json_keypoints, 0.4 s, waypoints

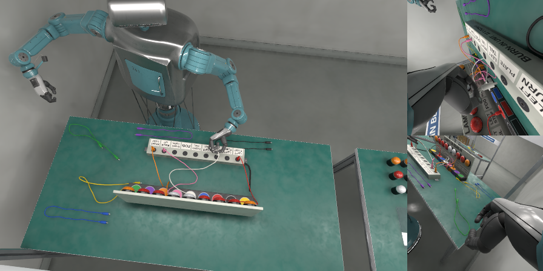R 374 -401 190, -17 20 -97, 77 64 0, 9, tips 18 29 106, 18 64 107, 6 44 74. L 281 460 109, 81 36 -46, -43 90 -4, 0, tips 18 -41 106, 20 -49 107, 6 -45 62. Base. Camera 722 544 1293, -39 -14 -91, -41 91 3
{"right": {"points": [393.7, -424.7, 305.4, 362.6, -410.0, 189.5, 385.2, -391.2, 189.5], "thumb": [17.6, 29.3, 106.0], "index": [17.7, 64.0, 107.3], "middle": [6.3, 43.5, 73.9]}, "left": {"points": [184.5, 416.6, 164.9, 277.2, 469.2, 108.8, 285.7, 451.1, 109.6], "thumb": [17.7, -40.6, 106.3], "index": [19.7, -49.4, 107.3], "middle": [6.3, -45.2, 62.2]}, "base": [0.0, 0.0, 0.000]}

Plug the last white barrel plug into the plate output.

{"right": {"points": [393.4, -424.4, 305.4, 362.4, -409.7, 189.5, 384.8, -391.1, 189.5], "thumb": [17.5, 29.2, 106.0], "index": [17.9, 63.1, 106.7], "middle": [6.2, 43.7, 74.0]}, "left": {"points": [184.0, 416.6, 160.4, 276.4, 469.2, 103.8, 285.0, 451.1, 104.6], "thumb": [19.7, -52.6, 99.2], "index": [21.7, -38.4, 99.3], "middle": [6.8, -44.9, 61.9]}}
